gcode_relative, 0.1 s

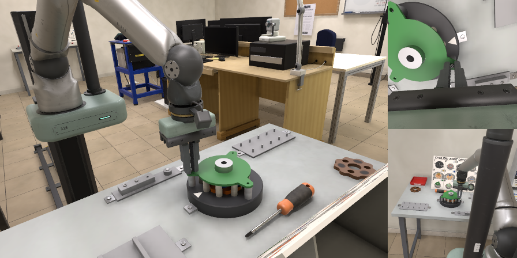R 637 151 79, 0 0 -100, -16 -99 0, 8. Base. Camera 1055 -118 389, -76 51 -40, 58 81 -6

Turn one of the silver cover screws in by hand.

G91 G1 X0.0 Y0.0 Z0.0 A-0.2 B-0.1 C-11.4 S0.0
